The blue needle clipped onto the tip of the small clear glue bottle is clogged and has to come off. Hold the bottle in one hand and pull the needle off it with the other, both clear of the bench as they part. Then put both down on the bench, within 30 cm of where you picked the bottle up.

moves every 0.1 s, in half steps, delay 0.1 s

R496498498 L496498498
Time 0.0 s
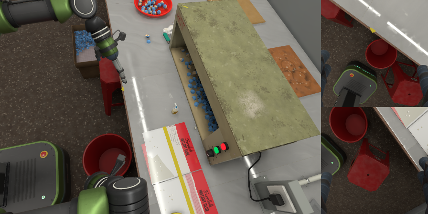C565 R480646249501600501594499466126t500425646i512574647m488574647e413569226 L468645357501600500570499429126t500575645i512426647m488426647e373581340

L496498498
hold
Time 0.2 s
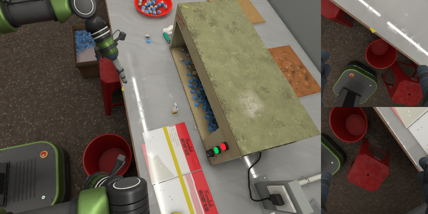C565 R480646249501600500594499466126t500425646i512574647m488574647e413569226 L468645357501600500570499429126t500575645i512426647m488426647e373581340

hold
R496496500
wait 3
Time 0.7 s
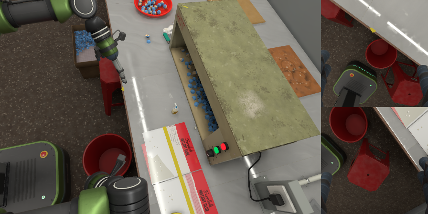C565 R480646249501600500594499466126t500425646i512574647m488574647e413569226 L467645357501600500570499429126t500575645i512426647m488426647e373581340

hold
R496496500t500501500i500499500m500499500 L498496499501500498500t500499500i500501500m500501500
R500488509506500496500t500509500i500491500m500491500 L504488495503502495500t500491500i500509500m500509500
R506478525514502493500t500512500i500488500m500488500 L514476489507504490500t500488500i500512500m500512500
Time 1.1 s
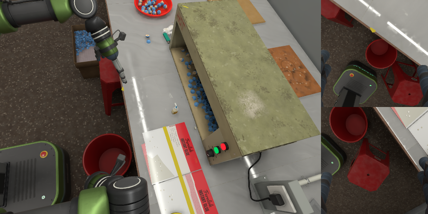C565 R480646249501600500594499466126t500425646i512574647m488574647e413569226 L468645357501600500570499429126t500575645i512426647m488426647e373581340

R516464542525504489500t500511500i500489500m500489500 L526460481511506481500t500489500i500511500m500511500
R523452559533504486500t500510499i500490499m500490499 L537446477516508474500t500489500i500511500m500511500
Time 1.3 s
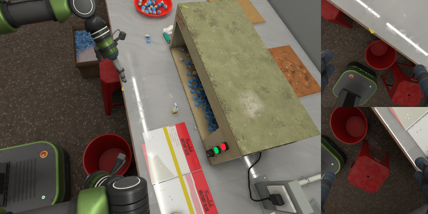C565 R481645251502600503594499466116t500433646i512566647m488566647e413570226 L468644357504600501569498428117t500568646i512434647m488434647e372581339

R527440570540504485500t500511500i500489500m500489500 L546436473519510469500t500489500i500511500m500511500
R530432578543504482500t500511500i500489500m500489500 L552430469522512466500t500489500i500511500m500511500
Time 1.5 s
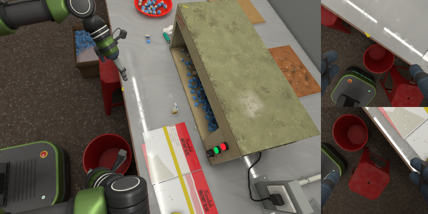C565 R483642256506599511594499465104t500439646i512560647m488560647e412571225 L472640355510599505568497427105t500561646i512440647m488440647e371583337

R528424579546504482500t500512500i500488500m500488500 L555426466523514464500t500489500i500511500m500511500
R526418578548504482500t500511497i500489496m500489496 L554424468524514463500t500489500i500511500m500511500
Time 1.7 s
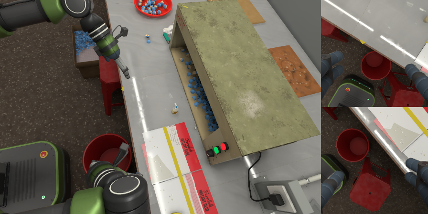C565 R485638260509598519593498464093t500444646i512554647m488554647e411572225 L475636354517598509566496425093t500556646i512445647m488445647e371584335

R522410576548504482500t500511493i500489492m500489492 L554424468524514463500t500489500i500511500m500511500
R518404572549502481500t500512486i500487485m500487485 L554424468524512463500t500489500i500511500m500511500
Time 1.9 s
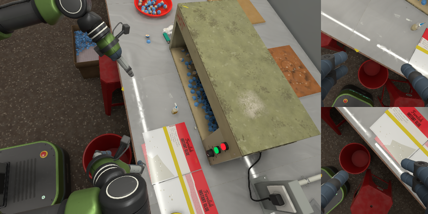C565 R488631269515593534593498462075t500453645i512545646m488545646e411573225 L481629350529594516561494421078t500548646i512453647m488453647e370585333

R512396569549500481500t500512486i500488487m500488487 L557424467522512462500t500497500i500501500m500501500
R507392565549498481500t500511491i500489492m500489492 L557426467522512462500t500491498i500507499m500507499
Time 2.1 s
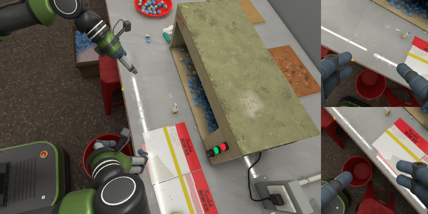C565 R490623275520587546592499461060t500460639i512537639m488537639e410574225 L486623348539590520558493419065t500541646i512460647m488460647e370586331

R501386560548498482500t500511496i500490497m500490497 L557426467524514463500t500497500i500503500m500503500
R496382556548496482500t500510499i500494499m500494499 L554426468524514463500t500495500i500505500m500505500
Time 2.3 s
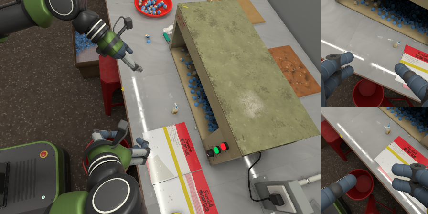C565 R491617279524581554592499461048t500466632i512531632m488531632e408575225 L490618346547585523555492417062t500540646i512461647m488461647e370586329

R490378550548496482500t500506499i500494499m500494499 L554424468524514463500t500492499i500506499m500506499
R484374545548494482500t500501499i500499499m500499499 L556424469524512463500t500479495i500516497m500516497
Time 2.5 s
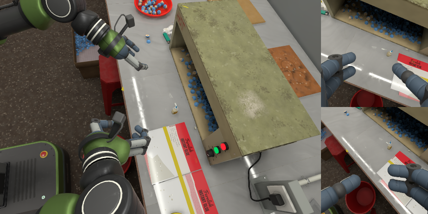C565 R491605286528569567592499462034t500474630i512525631m488525631e407576224 L496611343558576528550493414054t500536645i512464647m488464647e370586328

R475372539550492483500t500506497i500495498m500495498 L556426469524512463500t500495499i500504499m500504499
R469368534550492483500t500502500i500497500m500497500 L556426469522512462500t500507501i500497501m500497501
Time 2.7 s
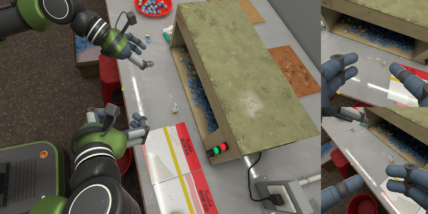C565 R491595290530559575593500463030t500476629i512523630m488523630e406578224 L501605341567568530546493412041t500528644i512470646m488470646e371585326

R463368527547490484500t500507497i500495499m500495499 L556426469522514462500
R457370522545490483500t500499501i500499501m500499501 L554428470521514464500
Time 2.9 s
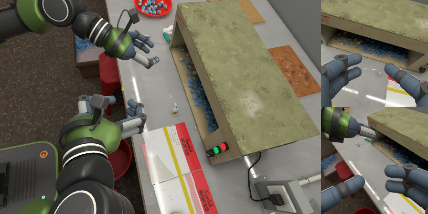C565 R489584293531546583594500465024t500479628i512521629m488521629e405579224 L506599338574559532543495410038t500526644i512472645m488472645e372585325

R457378518542490486500t500499501 L550434472521512468500
R458392514539490487500i500501501m500501501 L543442478518510471500
